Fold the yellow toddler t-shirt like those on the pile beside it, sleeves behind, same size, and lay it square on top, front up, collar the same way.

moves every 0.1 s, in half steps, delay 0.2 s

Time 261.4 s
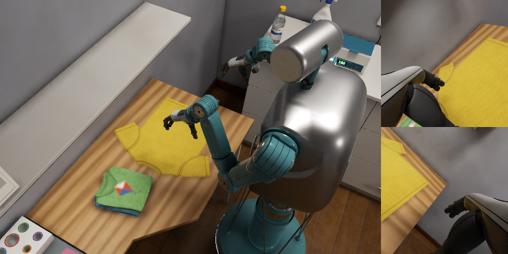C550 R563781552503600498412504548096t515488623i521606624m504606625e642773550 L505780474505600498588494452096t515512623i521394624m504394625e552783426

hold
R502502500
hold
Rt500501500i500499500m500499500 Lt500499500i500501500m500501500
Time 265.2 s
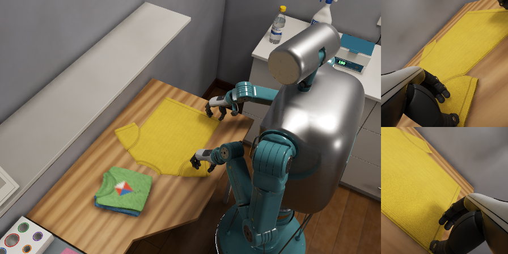C550 R543814526500600500412500547032t515523624i521570625m504571625e633788530 L528814456500600499588499452033t515477624i521430625m504429626e571790379

R500518498502500504500 L502522498
R502518498 L500522498502500502500
R500514500 L500514498
R500510500 L500508498
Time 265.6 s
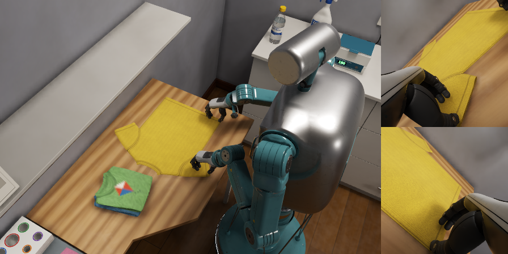C550 R543817526498600501412498547032t515523624i521570625m504571625e635788529 L529817456499600501588502452033t515477624i521430625m504429626e572789377

R500508500 L500508500
R500508500
Rm500501500
Lt500500501
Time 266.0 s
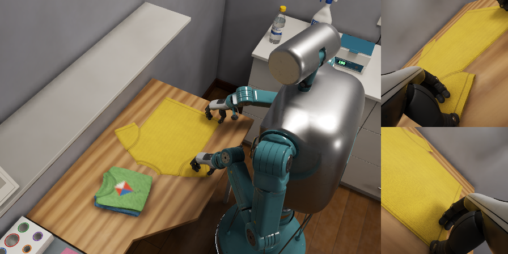C550 R543819526497600502412497547032t515523624i521570625m504570625e636788529 L528819456498600502588503453033t515477624i521430625m504429626e573789375

Ri500501500 L500506500
Rt500500501
R500506500 L500506498
Rt500501500 L500506498500500502500
Rt500505499i500496500m500498500 Lt500501500
hold
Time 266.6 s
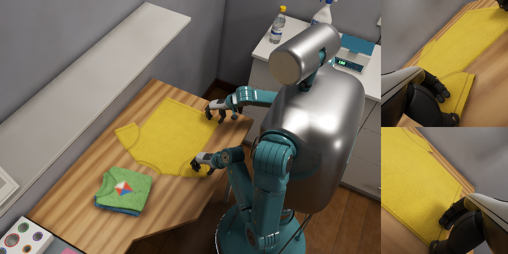C550 R543819526498600501412497547033t515523624i521571625m504571625e635788529 L529818456498600502588502452032t515477625i521430625m504429626e573789376

Ri500497500
Rm500498500
R502506500 Lt499501500
hold
Rt500500501 Lt499499500i500501500m500502500
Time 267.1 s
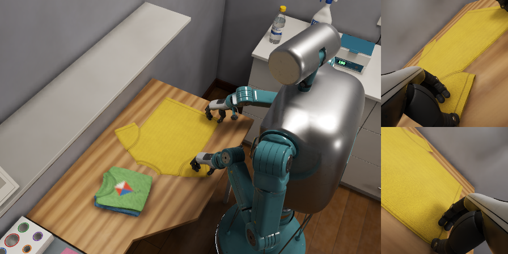C550 R543819526497600502412497547026t515527623i521568625m504568625e635788529 L528818456498600502588503453032t515477624i521430625m504429626e573789375

R500506500 L498506500t500496500i500502500
R498506502 Lt500489498i500506499m500504499
Rt500502500i500498500m500499500 L496506502t501481495i500511497m500506498
R496506502t501508498i500495499m500497499 L494506502t502476492i499515496m500509497
R496506504t501514496i500491498m500495499 L494504504t502482494
R496506504t502517495i500489497m500494499 Li500507498m500506499
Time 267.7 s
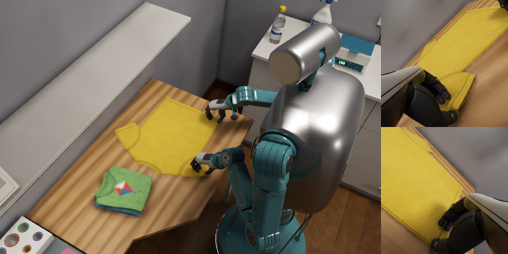C550 R543819526497600501412497547025t515527624i521567625m504567625e635788529 L528819456498600502588503453017t515467622i521436624m504434625e573789375

R498504502t502517494i499488496m500494498 L498502502t501493498
R498502502t502514495i499490497m500494499 L496504502m500503500
R496504502t501511496i499491497 L496504502t500494499i500507499
R496504502t502513495i500489496m500495499 L496506502t501493498m500502500
